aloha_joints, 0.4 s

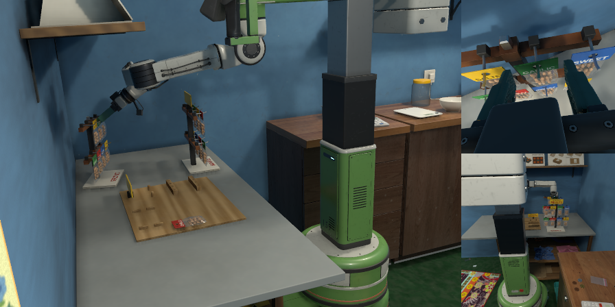R joints 4 80 92 90 -26 -80 -85, 839 -433 1080, 78 -21 -59, -27 -96 -1, 64. Torso joints 549. Base. Camera 899 1550 1459, -29 -91 -29, -95 31 -6
[0.063, 1.395, 1.608, 1.579, -0.460, -1.399, -1.480, 0.68, 0.549, 0.000, 0.000, 0.000]

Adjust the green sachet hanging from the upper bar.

[0.080, 1.381, 1.620, 1.485, -0.452, -1.323, -1.460, 0.68, 0.549, 0.000, 0.000, 0.000]
